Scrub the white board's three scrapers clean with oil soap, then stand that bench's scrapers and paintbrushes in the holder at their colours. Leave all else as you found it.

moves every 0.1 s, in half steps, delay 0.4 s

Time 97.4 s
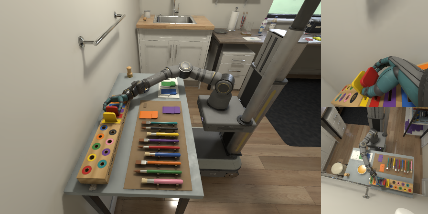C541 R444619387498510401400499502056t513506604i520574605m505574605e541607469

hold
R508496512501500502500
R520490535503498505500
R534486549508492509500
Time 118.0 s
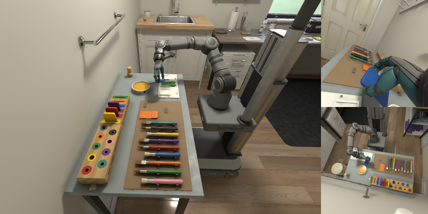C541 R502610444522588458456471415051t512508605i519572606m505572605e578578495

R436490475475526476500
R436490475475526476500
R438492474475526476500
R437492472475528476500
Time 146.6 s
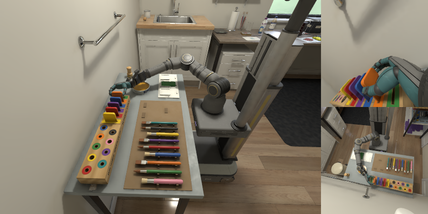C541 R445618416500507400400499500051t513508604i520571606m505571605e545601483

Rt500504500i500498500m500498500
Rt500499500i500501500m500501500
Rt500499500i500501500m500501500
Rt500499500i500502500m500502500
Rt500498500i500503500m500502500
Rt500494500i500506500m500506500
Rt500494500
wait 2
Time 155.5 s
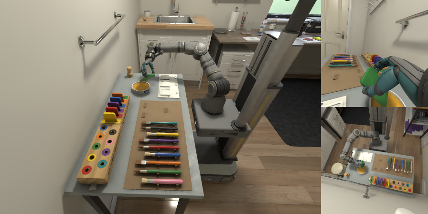C541 R485610456528570434431467436051t513508605i520572605m506572605e565585489

R440494467473526477500
R440496467473526477500
R442496466475526476500
R444496465475526476500e483512496
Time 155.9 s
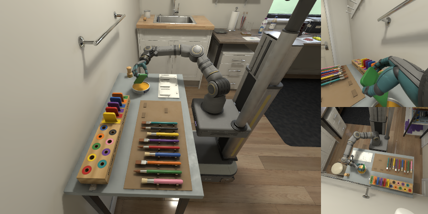C541 R472607449525552418415471456051t513508605i520572605m506572605e558589487

R444496462475526476500e485512495
R444496462475526476500
R447498458475526476500
R452498455476524478500
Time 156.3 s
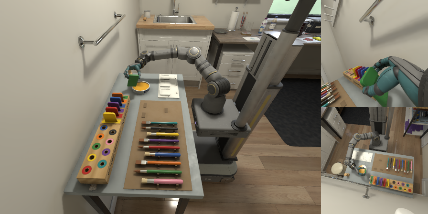C541 R461606443517533407405480475051t513508605i520572605m506572605e554591486

R462500453481520481500
R472500456487514487500
R483500470493508493500
hold
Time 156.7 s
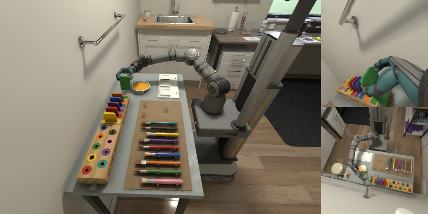C541 R450605435506516401401493493051t513508605i520572605m506572605e551593485

R499500498
hold
hold
R499504491501502502500
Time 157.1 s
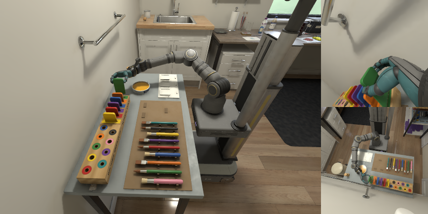C541 R445605428499508400400500501051t513508605i520572605m506572605e549593483

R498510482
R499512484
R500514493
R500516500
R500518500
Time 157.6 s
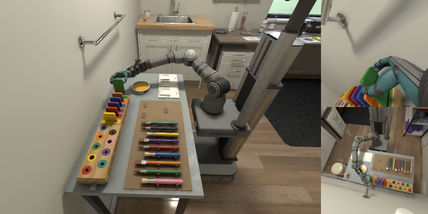C541 R445605427498508400400500502051t513508605i520572605m506572605e549593483

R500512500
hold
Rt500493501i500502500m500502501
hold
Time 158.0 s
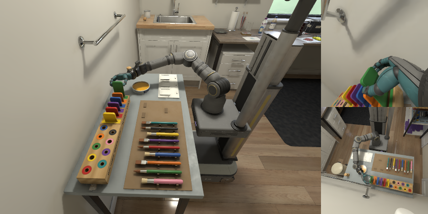C541 R445608425497508400400500503051t513508605i520572605m506572605e549595484

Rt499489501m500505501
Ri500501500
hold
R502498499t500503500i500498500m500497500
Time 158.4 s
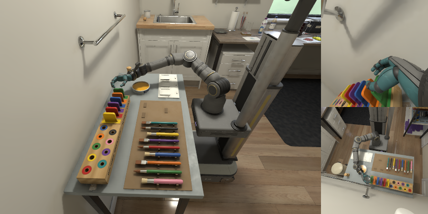C541 R445610425497508400400500503030t513522603i520565605m506563604e549595484

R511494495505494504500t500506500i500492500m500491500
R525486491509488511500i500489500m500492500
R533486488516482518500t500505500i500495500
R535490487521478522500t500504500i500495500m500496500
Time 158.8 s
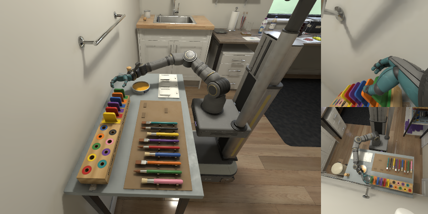C541 R445609425497508400400500503045t513511604i520568605m506568605e549595484

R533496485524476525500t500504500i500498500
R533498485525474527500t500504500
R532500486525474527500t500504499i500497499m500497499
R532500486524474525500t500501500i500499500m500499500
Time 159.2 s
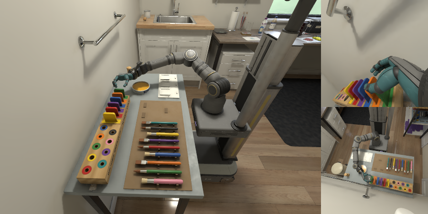C541 R450608424504515401400492494030t513517605i520559605m506560605e550593484

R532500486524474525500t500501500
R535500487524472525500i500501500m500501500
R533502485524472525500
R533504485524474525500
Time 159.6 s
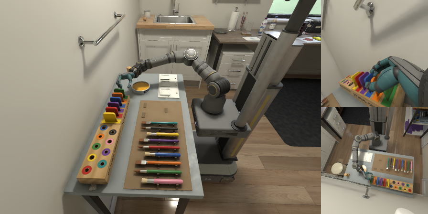C541 R456608421516532407405478476022t513521604i520556605m506556605e550591483

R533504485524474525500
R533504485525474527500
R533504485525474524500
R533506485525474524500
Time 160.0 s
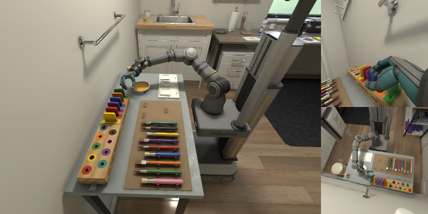C541 R463609419525549417416468456023t513522604i520557605m506557605e549589481

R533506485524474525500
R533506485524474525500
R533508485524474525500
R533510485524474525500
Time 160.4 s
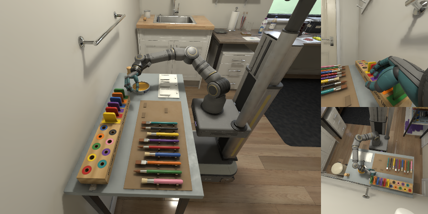C541 R468610417527564428429464440023t513522604i520557605m506557605e549587480

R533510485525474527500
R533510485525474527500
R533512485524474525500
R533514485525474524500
